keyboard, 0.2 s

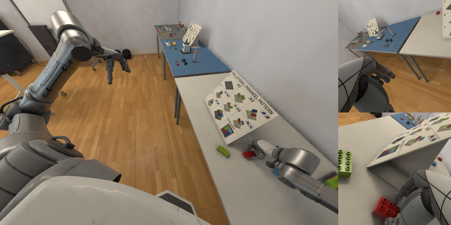R 465 642 256, 0 100 0, -7 0 100, 12, tips 15 31 134, 18 72 135, 7 47 77, -11 44 69. L -241 299 509, 0 100 0, -40 0 -91, 104, tips 9 10 133, 25 -112 135, 7 -113 135, -11 -113 131. Base. Camera 665, 0 75 66, 100 0 0

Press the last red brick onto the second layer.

R> d2 r12 s1 e1 x12 index 0 -1 -1 middle 0 0 -2 ring 0 0 -3
